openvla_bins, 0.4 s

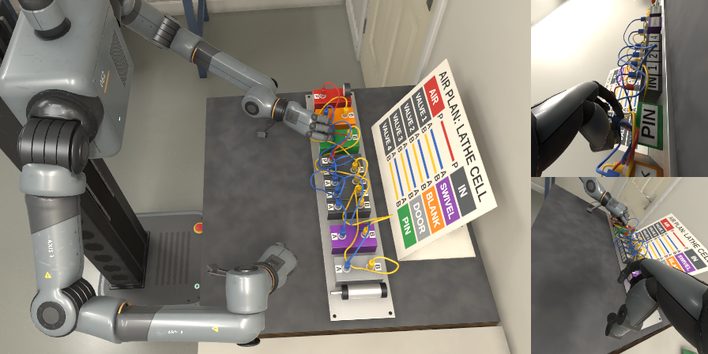R 19 216 1067, 5 53 85, 54 -72 42, 39, tips 17 8 115, 27 84 117, 6 44 75, -13 40 66. L 179 -123 1326, 91 17 38, -30 -37 88, 0, tips 7 -38 107, 24 -52 111, 6 -46 63, -14 -43 56. Base. Camera 1137, -5 -54 -84

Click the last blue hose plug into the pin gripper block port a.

128 128 128 128 128 128 106 128 128 128 128 128 128 128 128 128 128 128 128 128 121 117 151 128 124 0 127 133 132 129 123 133 128 128 127 128 128 127 128 128 128
